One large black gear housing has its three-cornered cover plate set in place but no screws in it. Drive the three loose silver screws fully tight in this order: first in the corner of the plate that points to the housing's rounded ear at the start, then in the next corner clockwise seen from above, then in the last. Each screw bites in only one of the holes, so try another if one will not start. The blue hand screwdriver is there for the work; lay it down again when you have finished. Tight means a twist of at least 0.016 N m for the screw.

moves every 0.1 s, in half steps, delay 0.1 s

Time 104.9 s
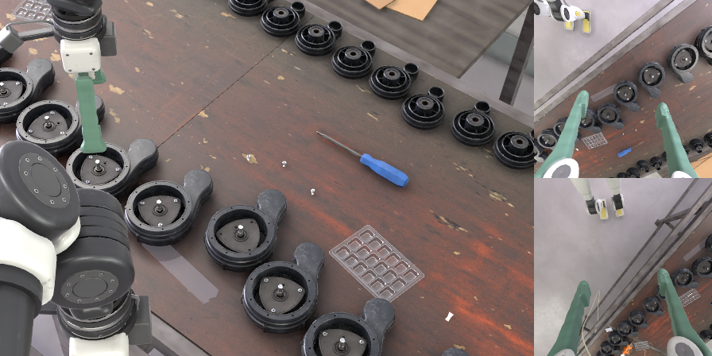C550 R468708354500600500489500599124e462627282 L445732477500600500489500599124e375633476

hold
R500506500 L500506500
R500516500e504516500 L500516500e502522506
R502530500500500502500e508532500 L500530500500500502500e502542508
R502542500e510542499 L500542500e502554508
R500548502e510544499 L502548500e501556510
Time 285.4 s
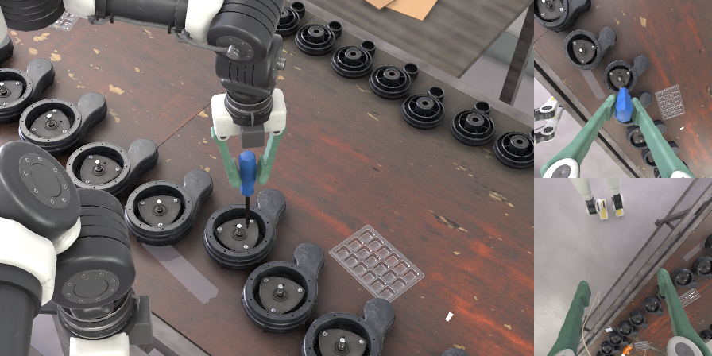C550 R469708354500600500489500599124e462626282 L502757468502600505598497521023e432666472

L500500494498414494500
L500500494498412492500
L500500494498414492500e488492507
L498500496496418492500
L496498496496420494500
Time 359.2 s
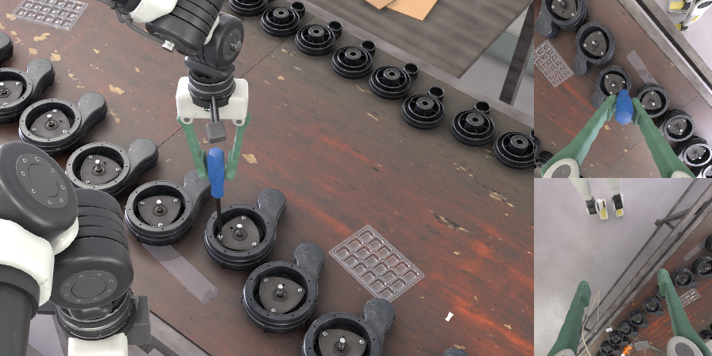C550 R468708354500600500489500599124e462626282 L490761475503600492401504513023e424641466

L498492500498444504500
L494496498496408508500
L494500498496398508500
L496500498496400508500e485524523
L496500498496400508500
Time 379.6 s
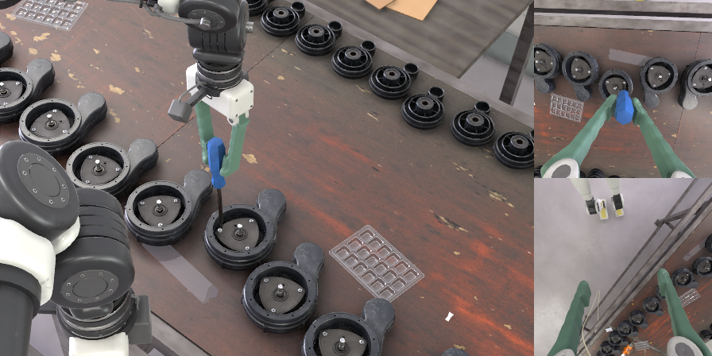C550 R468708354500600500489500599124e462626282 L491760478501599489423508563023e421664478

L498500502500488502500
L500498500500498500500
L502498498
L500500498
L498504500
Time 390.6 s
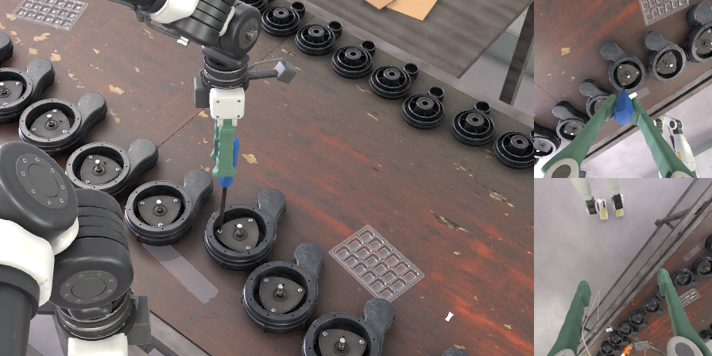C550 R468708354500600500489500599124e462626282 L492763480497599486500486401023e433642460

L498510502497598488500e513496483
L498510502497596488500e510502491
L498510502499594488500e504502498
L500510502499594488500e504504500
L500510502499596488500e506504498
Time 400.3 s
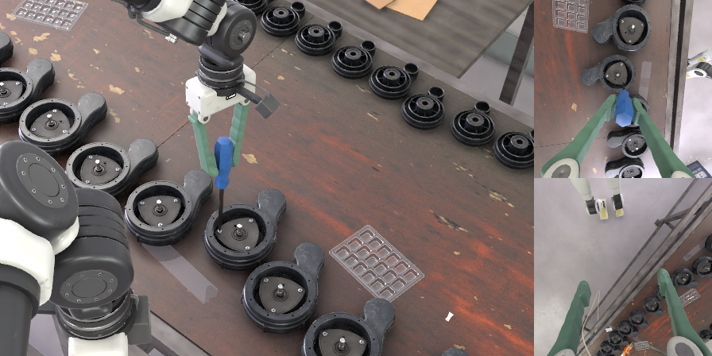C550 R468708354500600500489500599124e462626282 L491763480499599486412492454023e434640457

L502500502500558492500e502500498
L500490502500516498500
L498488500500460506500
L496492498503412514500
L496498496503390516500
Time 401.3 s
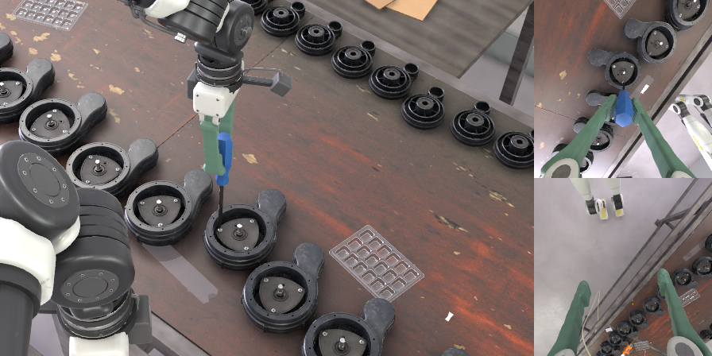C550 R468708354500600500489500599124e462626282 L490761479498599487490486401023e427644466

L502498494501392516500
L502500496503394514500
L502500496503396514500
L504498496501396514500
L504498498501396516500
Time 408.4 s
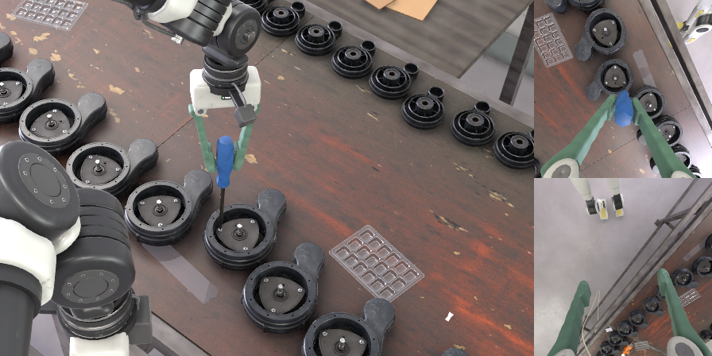C550 R469708355500600500489500599124e462626282 L492763481498599486402495480023e435640457

L494500498503386516500
L496500498503388516500
L498500498503388516500
L498498496503390516500
L498498494503390516500
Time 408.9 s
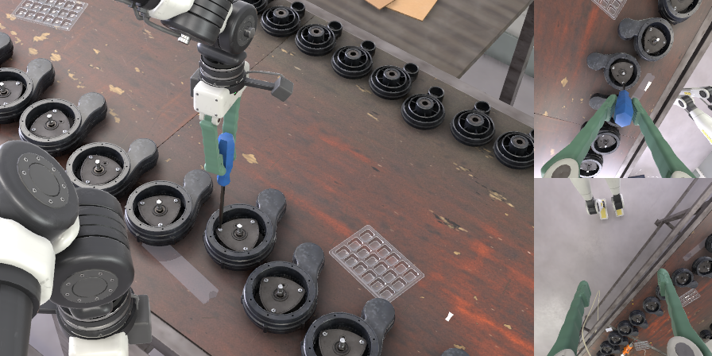C550 R468708354500600500489500599124e462626282 L491762480498599486469486406023e430644464

L498500494503392516500
L500500496503394514500
L502500496501394514500
L502498496501396514500
L502500496503396516500e495528516
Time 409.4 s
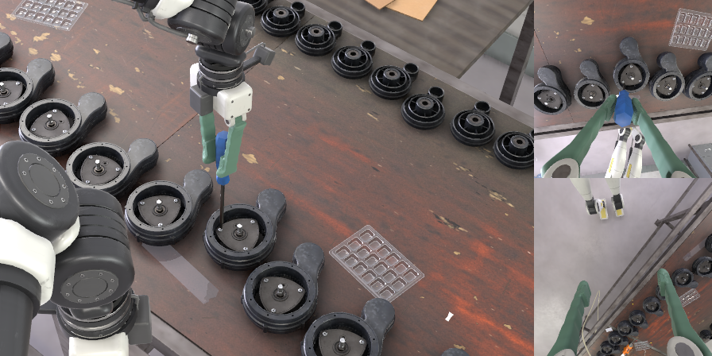C550 R468708354500600500489500599124e462626282 L491762479498599486567491426023e426649469

L504500498503396516500
L502500498501396516500
L504498498501396514500
L504500500503398514500
L504500502503400514500
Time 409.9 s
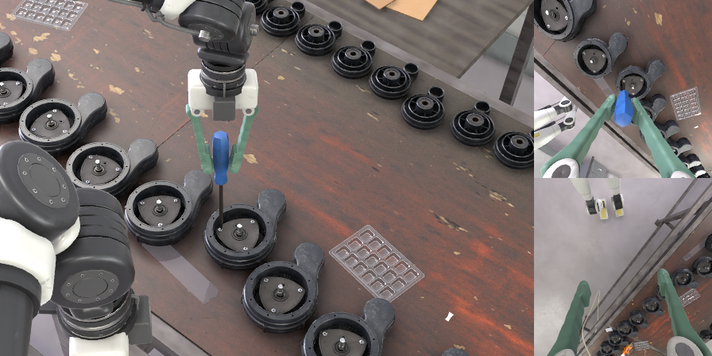C550 R468708354500600500489500599124e462626282 L491762478498599486599504517023e425656473

L504500502503400514500
L504500502503400514500
L504500502501400514500
L502500502501400514500
L500502504501400516500
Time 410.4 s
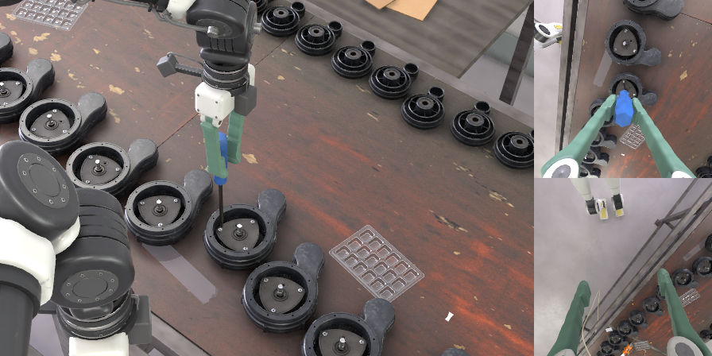C550 R468708354500600500489500599124e462626282 L493762479498599486541513590023e425660474

L500500504503400514500
L502500504503400514500e500522506
L500500504503400514500
L498502504501400514500
L498500504501402514500
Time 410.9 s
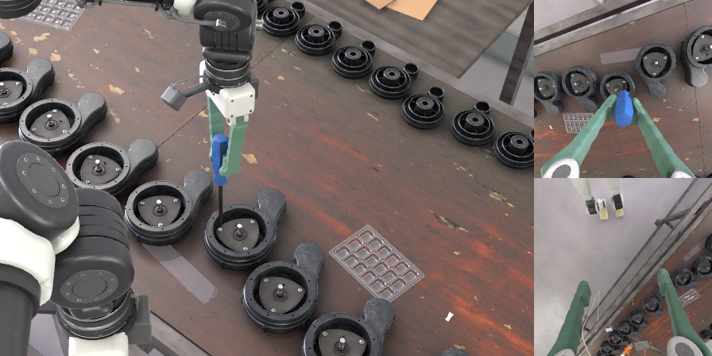C550 R468708354500600500489500599124e462626282 L493762480498599487448510585023e426666475

L496500504503404514500
L496500502503434510500
L500500500500474504500
L502498498500494500500
hold
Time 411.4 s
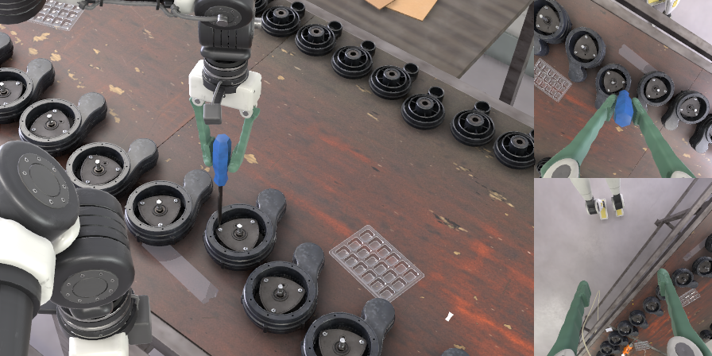C550 R468708354500600500489500599124e462626282 L492762480498599486406502533023e426668476

hold
L500504500
L500508502
L500508502
L502508500e502494498
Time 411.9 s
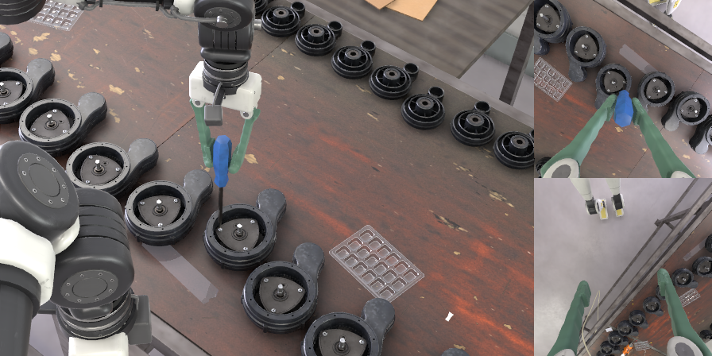C550 R468708354500600500489500599124e462626282 L493763480498599487406503533023e425668476

hold
L500508500
hold
hold
hold
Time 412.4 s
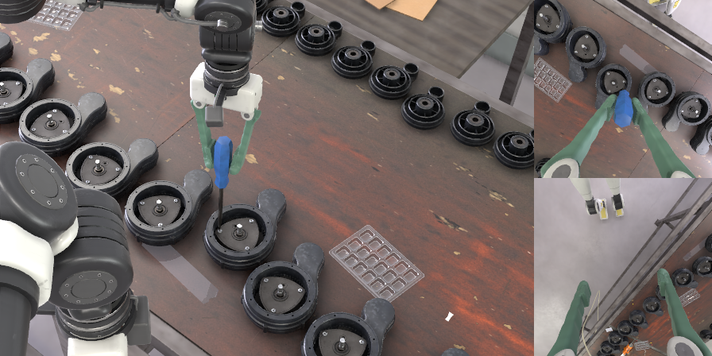C550 R468708354500600500489500599124e462626282 L493763480498599486406502533023e426667476

L500502502
L500498500
L498496500
hold
L500498500
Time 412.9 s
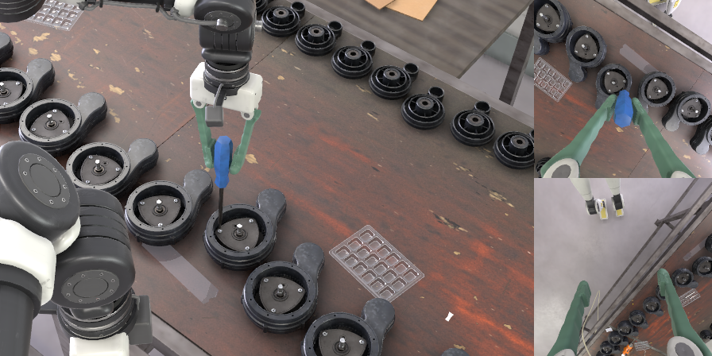C550 R469708355500600500489500599124e462626282 L493763480498599487406503533023e425667476

hold
hold
Le502490496
L500500500
L502498498
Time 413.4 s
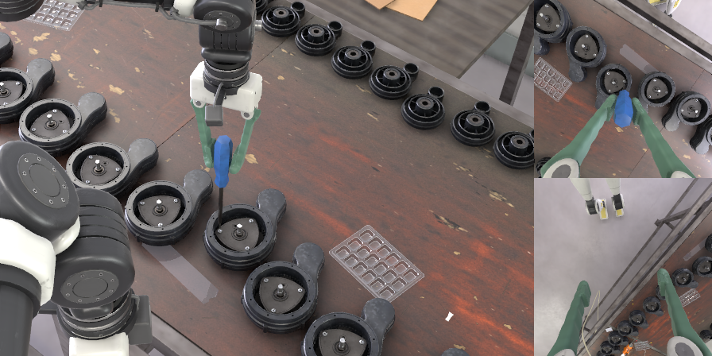C550 R469708355500600500489500599124e462626282 L493763480498599487406502533023e426666475

L502502498e502490496
L502504498
L500506500
L500504500
hold
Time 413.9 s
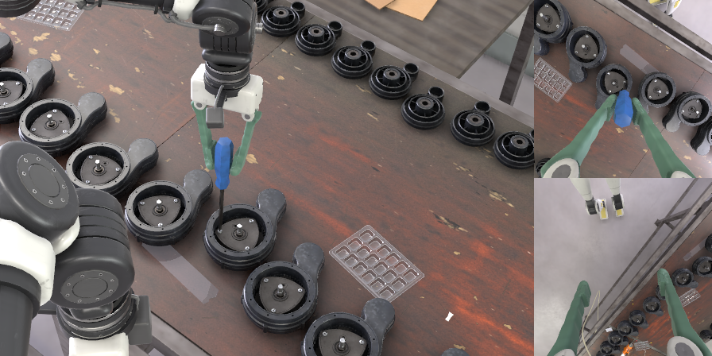C550 R468708354500600500489500599124e462626282 L493764480498599486406503533023e426665475

hold
L500506500500510498500
L500510498500524496500
L500510496500554492500
L502510496499584488500
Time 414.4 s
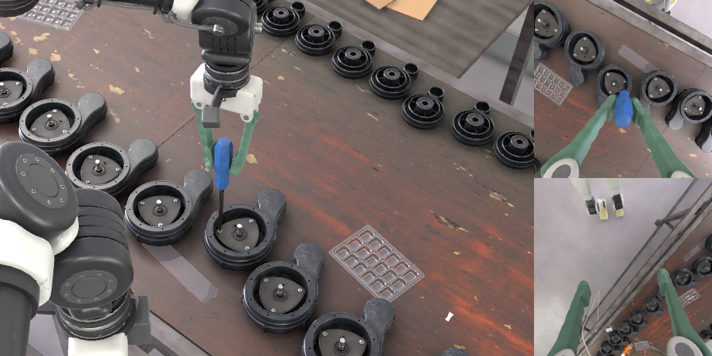C550 R468708354500600500489500599124e462626282 L493764480498599486411505546023e426664475

L502510496499598486500
L500510494499604486500
L498510494499606486500
L496510496499604486500
L494510496499604486500
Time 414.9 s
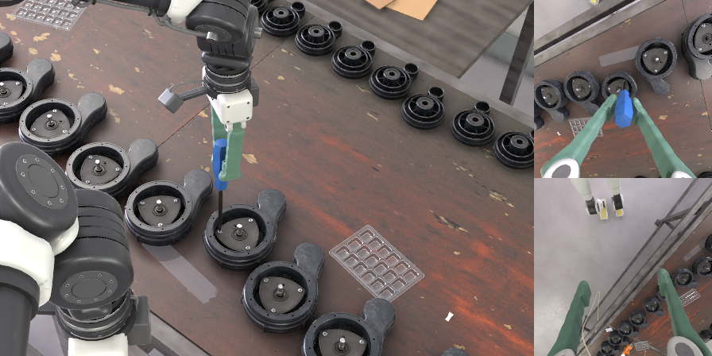C550 R468708354500600500489500599124e462626282 L493763478499599486476513596023e426659473

L494510496499606486500
L494510498499606486500e500486496
L494510498499604486500
L492510500499604486500
L492510500499606486500
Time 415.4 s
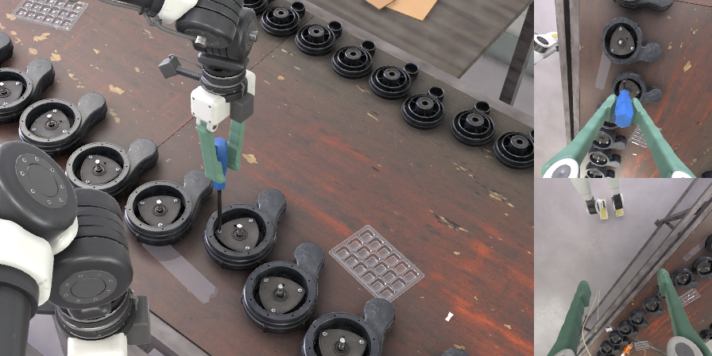C550 R468708354500600500489500599124e462626282 L492763477499599486576510565023e426652471

L492510502499606486500
L494512504499606486500
L494512504499604484500
L494512504499606484500
L494512506499608486500
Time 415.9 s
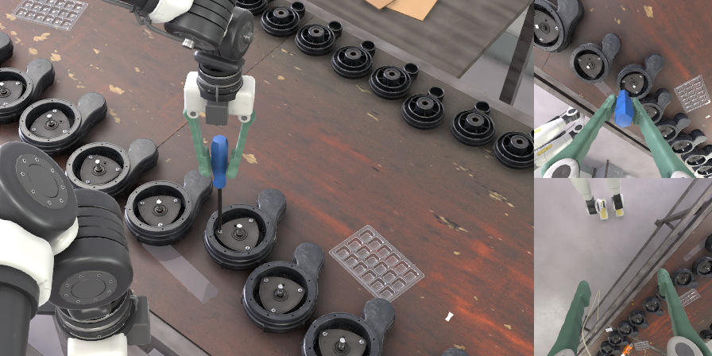C550 R468708354500600500489500599124e462626282 L490763478499599486598498481023e427647468

L496512506499610486500
L496512506499610486500
L498512506499610486500
L500512508501612486500
L500512508501612486500
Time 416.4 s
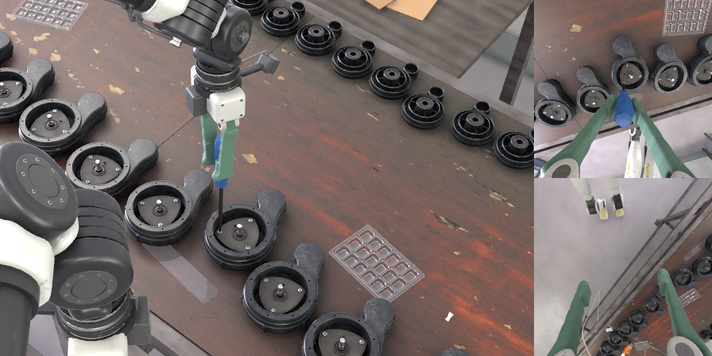C550 R468708354500600500489500599124e462626282 L490764479499599486533487407023e430642462

L502510506499608486500
L502510504499602486500
L504510504499598486500e512504491
L502510502499594488500e506508500
L504508500499592488500e506508500
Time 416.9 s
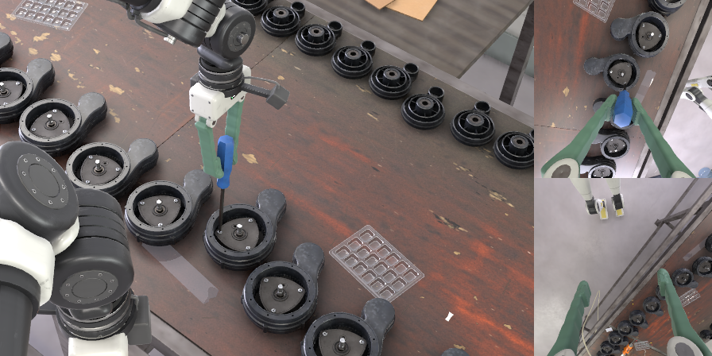C550 R468708354500600500489500599124e462626282 L491764481499599486438489422023e435640457

L504508500499592488500e506506500
L504506500499586488500e506506500
L502498500500554492500
L498490502500512500500e494496502
L496488502502460506500
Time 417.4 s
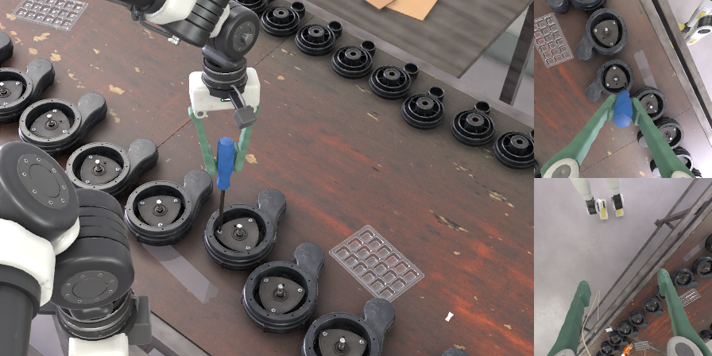C550 R469708354500600500489500599124e462626282 L492764481499599486401497486023e435640457

L496496502503420512500
L494500500501402514500
L494500498501398514500
L494500498501400514500
L494498498501400514500
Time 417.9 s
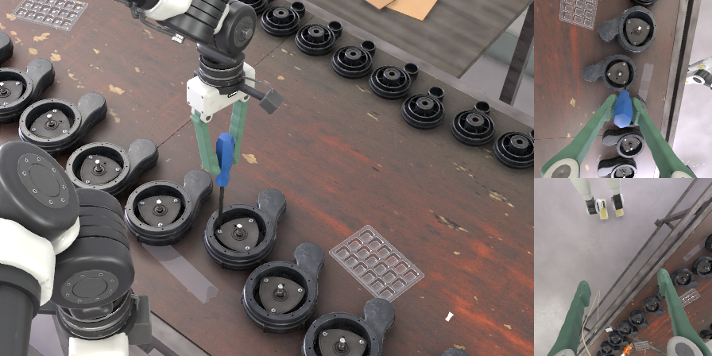C550 R468708354500600500489500599124e462626282 L491763481499599486434489425023e431642462

L496498496501398514500
L496498494501398516500
L498500494501400516500
L500500494503400514500
L498500494503398514500
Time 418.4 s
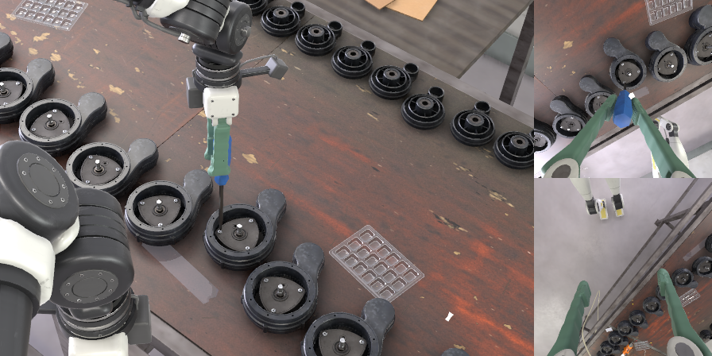C550 R468708354500600500489500599124e462626282 L490762479499599486535488407023e426647468

L500498494501406514500
L500498496501442510500
L500500498500480504500
hold
hold
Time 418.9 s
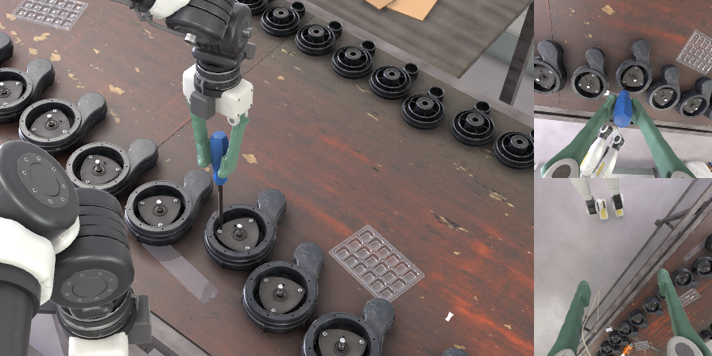C550 R468708354500600500489500599124e462626282 L490762478498599487580493440023e425649470

L498502502
L496504502
L496504502e494510508
L498504502e494510508
L498506502e498506504
